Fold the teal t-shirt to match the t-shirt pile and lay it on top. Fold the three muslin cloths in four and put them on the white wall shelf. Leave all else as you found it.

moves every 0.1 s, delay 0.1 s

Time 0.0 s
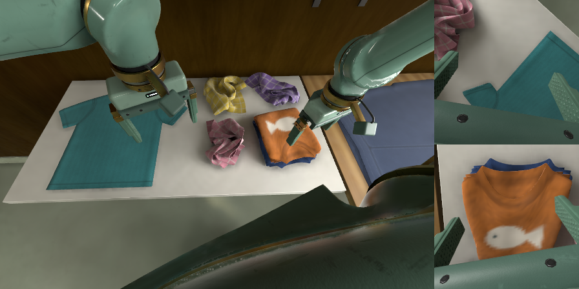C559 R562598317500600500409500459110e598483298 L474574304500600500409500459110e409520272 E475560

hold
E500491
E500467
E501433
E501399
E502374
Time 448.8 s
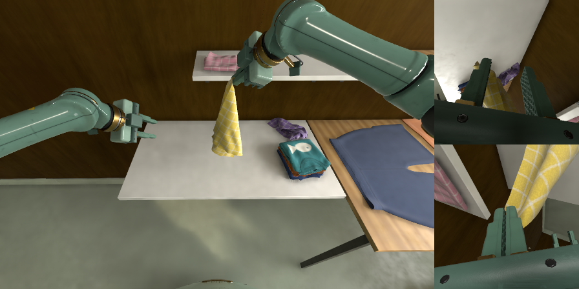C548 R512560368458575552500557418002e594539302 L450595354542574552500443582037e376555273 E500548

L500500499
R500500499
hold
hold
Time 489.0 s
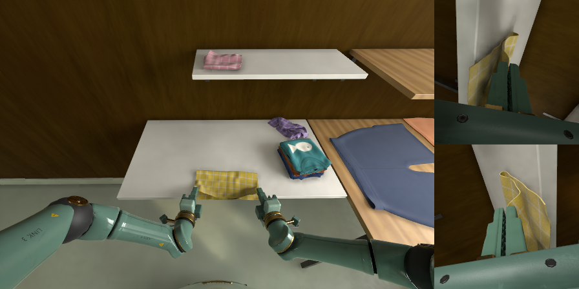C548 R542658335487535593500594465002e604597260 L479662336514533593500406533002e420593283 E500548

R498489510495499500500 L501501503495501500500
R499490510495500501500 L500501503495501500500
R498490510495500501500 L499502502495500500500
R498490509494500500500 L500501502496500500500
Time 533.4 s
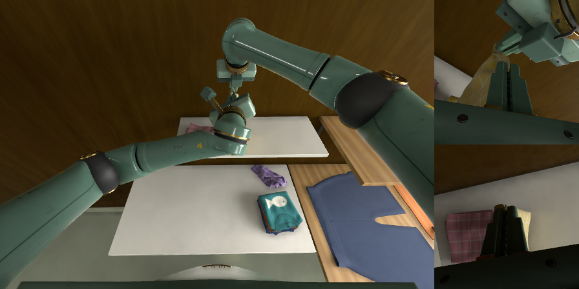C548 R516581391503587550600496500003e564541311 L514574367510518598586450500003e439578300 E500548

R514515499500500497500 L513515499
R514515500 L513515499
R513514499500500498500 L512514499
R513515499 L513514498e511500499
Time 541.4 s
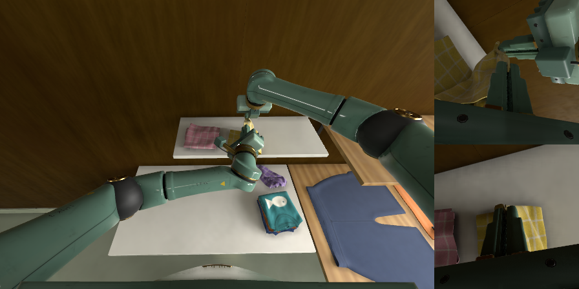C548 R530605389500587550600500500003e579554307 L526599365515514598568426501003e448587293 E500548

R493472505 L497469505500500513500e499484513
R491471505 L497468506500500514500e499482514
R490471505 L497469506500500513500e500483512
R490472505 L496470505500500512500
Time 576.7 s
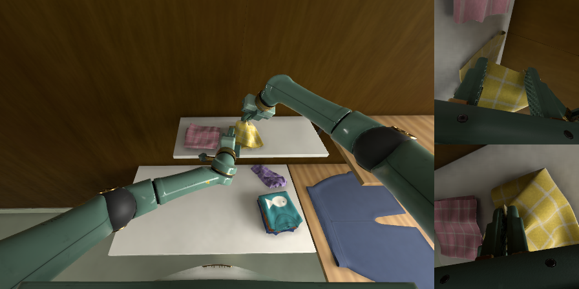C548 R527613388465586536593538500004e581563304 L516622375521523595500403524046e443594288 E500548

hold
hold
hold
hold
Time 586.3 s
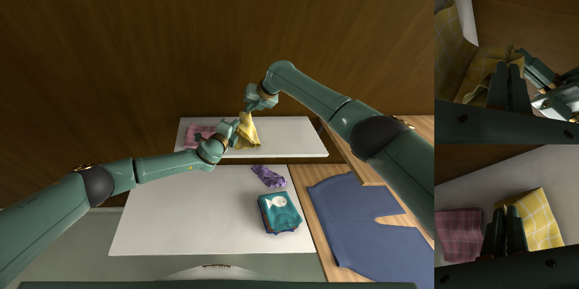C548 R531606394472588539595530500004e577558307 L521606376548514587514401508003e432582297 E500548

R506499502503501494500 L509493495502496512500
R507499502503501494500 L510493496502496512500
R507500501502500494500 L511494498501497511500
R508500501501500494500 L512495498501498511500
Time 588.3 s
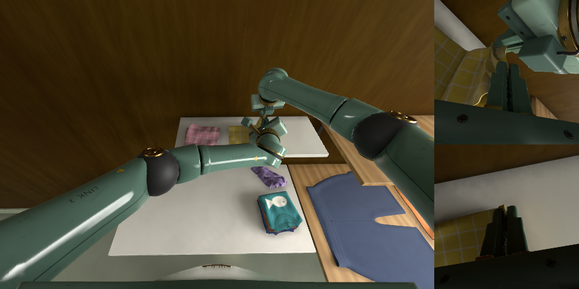C548 R549611397513586550599485500004e578557307 L547603375520528594575434504003e471571297 E500548

R502502500 L504501499500500502500
hold
hold
hold
R500500499 L500500500
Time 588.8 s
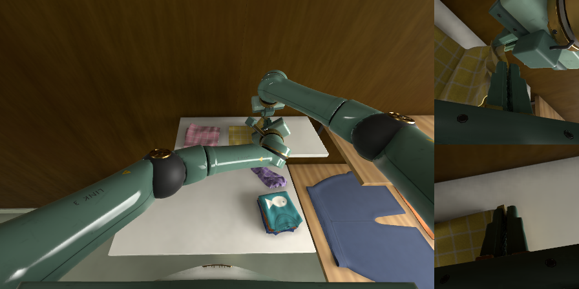C548 R549612397515585550599483500004e578557307 L549604375519528594576436504003e473570296 E500548

R502501499500500499500 L501501500499501499500
R504502500500500498500 L502502500499501497500
R506503500500500497500 L503504500498502495500
R508504500500499497500 L505506500497503494500
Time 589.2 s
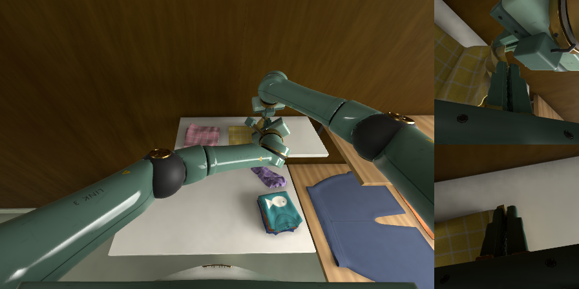C548 R551613397516585550598481500004e578557307 L550605375522529593574433503003e473571296 E500548

R509504500500499496500 L505506501496504494500
R509504500500500496500 L505505500496504494500
R507503500 L503504500497503495500
R505502500500500498500 L502503500498502496500
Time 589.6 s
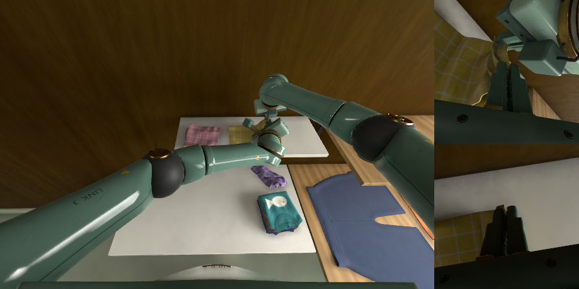C548 R554614397520584550597477501004e578558306 L551607375529532590568427504003e472571296 E500548

hold
R501500499
R500500499
hold
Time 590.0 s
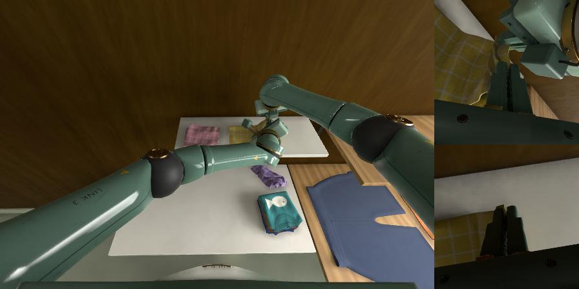C548 R555615397521584550597476501004e578558306 L552608376530532590567426504003e472571296 E500548

hold
R497500500500500501500 L498501500500500499500
R495501500500500502500 L495502499
R492503499500501503500 L491503499500500498500
R489504499500501504500 L488503499500500497500
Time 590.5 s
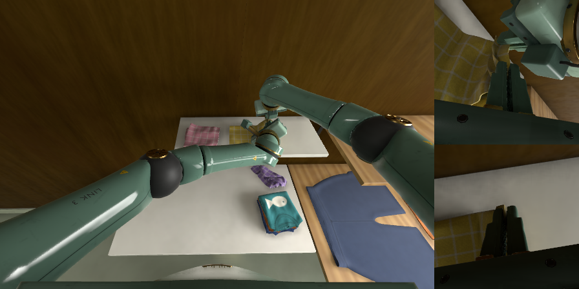C548 R554615397519585550597477501004e577559306 L550608376530532590566425504003e470572297 E500548

R488503500500500504500 L487503499500500497500
R489502500500500505500 L487503499501499496500
R490502499500500505500 L487504499500498494500
R489502499500500505500 L487504499500497493500e487506501
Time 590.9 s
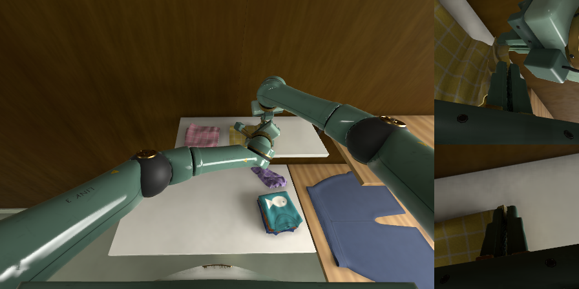C548 R549617397514586549599484500004e576559306 L545610375531530590562422504003e463575298 E500548

R489501499500500506500 L487503499500497492500e488505501
R488501499500500506500 L487503499500497492500
R489502499499500506500 L487504499500497492500
R489502499499500505500 L487504499500496492500
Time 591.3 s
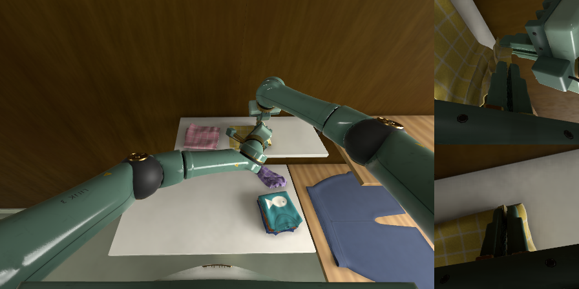C548 R544618397507587549600492500004e575560306 L540612375530527591553415507003e458578298 E500548

R490502499499500504500 L487504499500497492500
R489502499500500504500 L488504499499497491500
R489503499500500504500 L488505499498498491500
R489503499500500503500 L488506499498498491500
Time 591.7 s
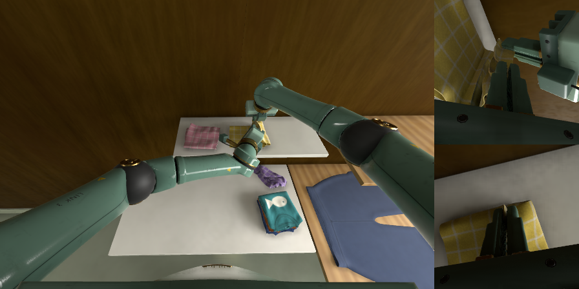C548 R540619397501588548600498500004e573561306 L535613375529524593542410510003e454581297 E500548

R490503499499500503500 L488507499498498491500
R490504500 L488507499498498491500
R490504500500500503500 L489507499498498492500
R490504499500500503500 L489507500498498492500
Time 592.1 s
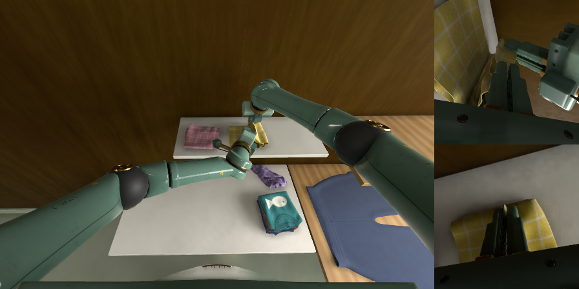C548 R536621397498588547600502500004e570562307 L530617375530523593529406515003e449584295 E500548

R493504499 L492506499498498493500
R495503499500500502500 L494505499499499495500
R497501499
L498500500500500499500
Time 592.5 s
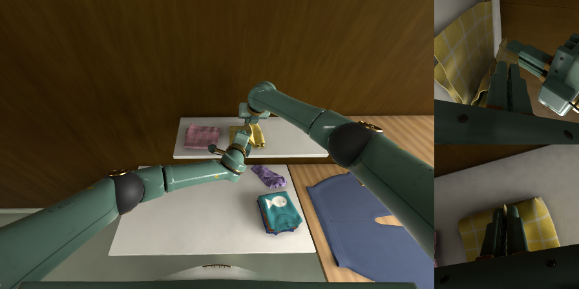C548 R533622396495588547600505500004e569563307 L526619375530523593521404517003e447586294 E500548

L500499499
hold
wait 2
R498500500 L498501499499499499500
R496501500 L496502499499499498500
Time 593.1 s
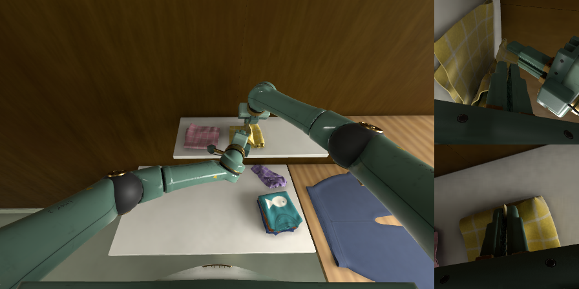C548 R533623396495588547600506500004e568563307 L526619375530523593520404517003e447586294 E500548

R494502499 L493504499499498496500
R493503499499500499500 L492505499499497495500
R493504499 L491506499499497495500
R493504499 L492507499499497495500
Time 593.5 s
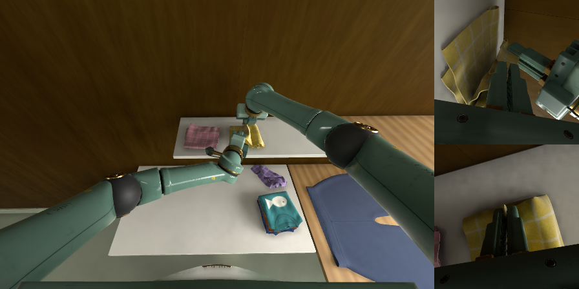C548 R530624396496588546600505500004e565563307 L524621375528523593514403520003e446588293 E500548

R494505499 L493507499498497495500
R494506499 L494508498498497495500
R495506499500500499500 L494508498498497495500
R496507499 L495508498499497495500
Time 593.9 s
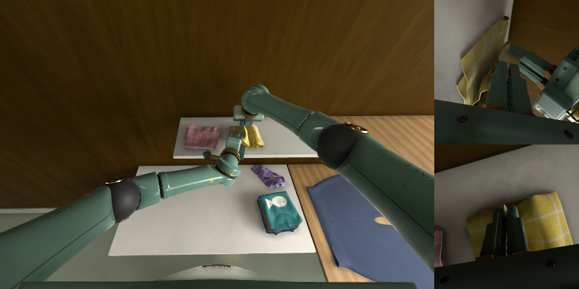C548 R528626396496589546600505500004e561564307 L521624375526523594506403522003e445590291 E500548

R495505499 L496507498499497495500
R497504499501500499500 L498505499499498496500
R499503499 L499503500
hold
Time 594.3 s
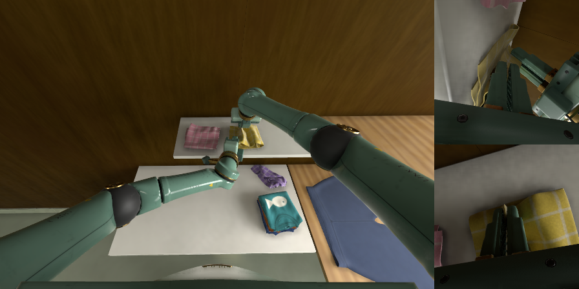C548 R527628396498588547600503500004e559564307 L519627374524523594500403524003e446592289 E500548

hold
hold
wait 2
R500503499
hold
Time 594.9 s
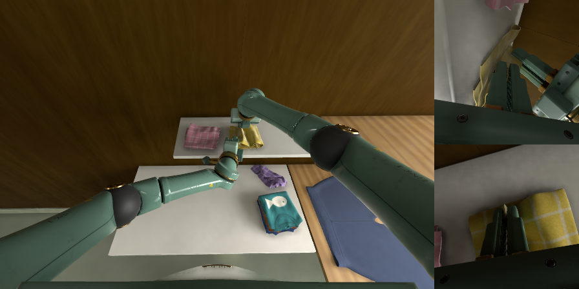C548 R527628396498588548600503500004e559564307 L519627374524523594500403524003e446592289 E500548

hold
hold
L500499499
hold
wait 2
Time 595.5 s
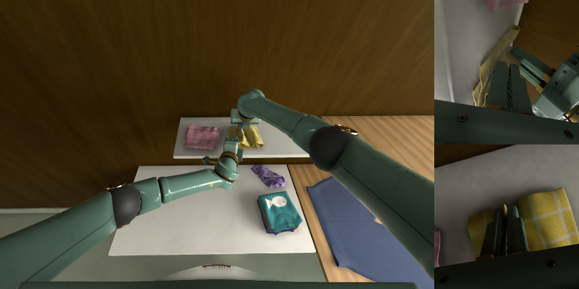C548 R527629396498588547600503500004e559564306 L519627374524523594500403524003e446592289 E500548

R500501500
R500503501
R499504501
R500505501
hold
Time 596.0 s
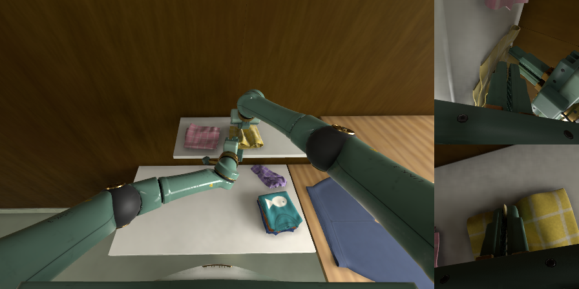C548 R526630397498588547600503500004e557564307 L519627374524523594500403524003e446592289 E500548

R500503499
R499502499499499500510
R498503500499499501506
R497501500
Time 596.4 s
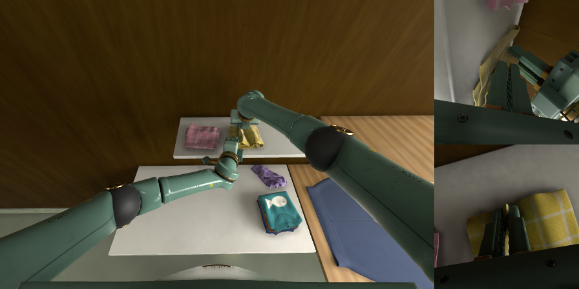C548 R526630397497589546600503500014e556564306 L519627374524523594500403524003e446592289 E500548

R497499498500500500503
R497500499500500500509
R497501500
R496502501500500500506
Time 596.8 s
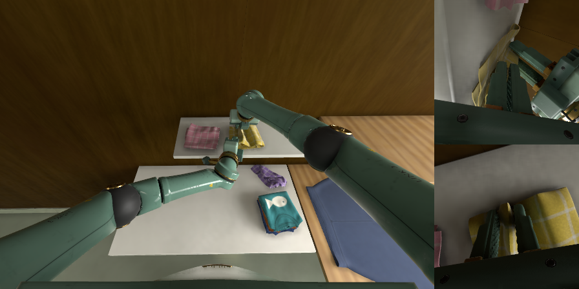C548 R525630397497589546600504501019e555564306 L519627374524523594500403524003e446592289 E500548

R497502500
R497502500500500499505
R497502500
R497502500500500500505
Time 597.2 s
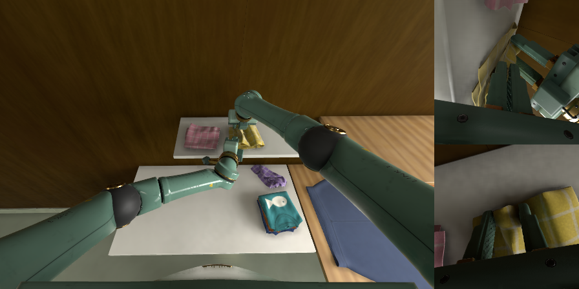C548 R524630397497589546600503501030e552564306 L519627374524523594500403524003e446592289 E500548

R497502501
R497502500500500500505
R496502500
hold
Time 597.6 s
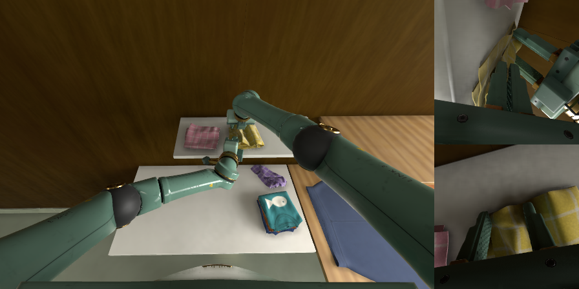C548 R523630397498588547600502501040e549563306 L519627374524523594500403524003e446592290 E500548

R498503500
hold
hold
hold
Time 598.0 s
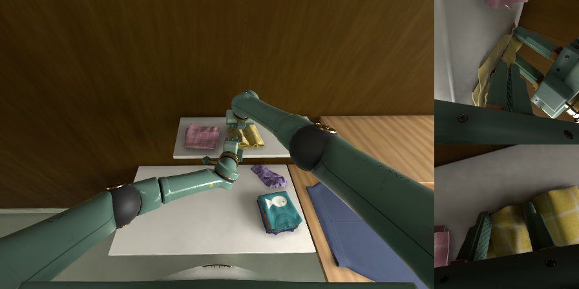C548 R522630397498588547600502501040e548563306 L519627374524523594500403524003e446592290 E500548

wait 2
L499500500
L497500499
L495501498e493499502
L494501497
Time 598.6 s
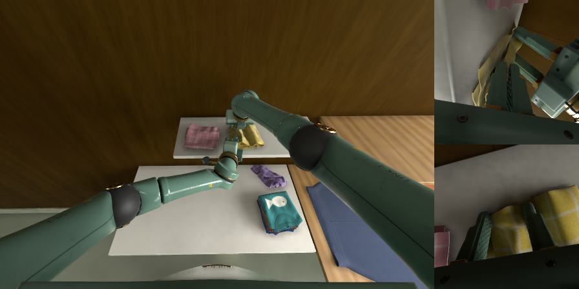C548 R522630397498588547600502501040e548563306 L519627374524523594500403524003e444592290 E500548

L494500497
L494500497
L495500498
L497500498
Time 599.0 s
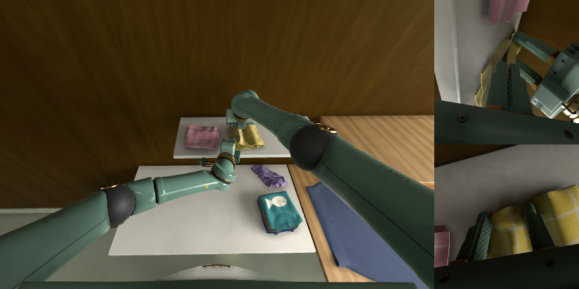C548 R522630397498588547600502501040e548563306 L516627373524523594500403524003e441592290 E500548

hold
hold
hold
L500499500500500500510
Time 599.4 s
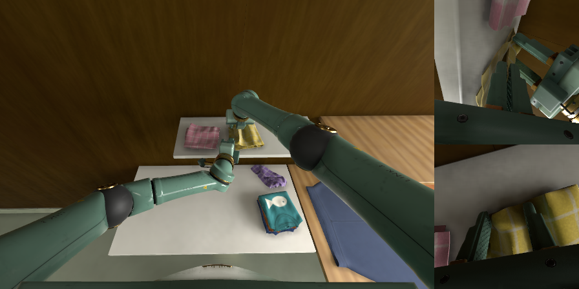C548 R522630397498588547600502501040e548563306 L516627372524523594500403524003e441592289 E500548

L499498499500500500508
L499497497
L498498494
L497498490
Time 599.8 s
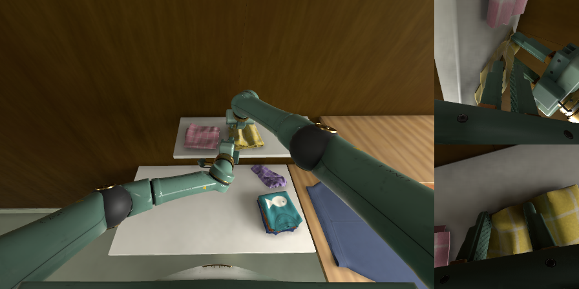C548 R522630397498588547600502501040e548563306 L515626371524523594500403524011e440593289 E500548

L496497485
L495496482
L495496480500500500504
L494495479
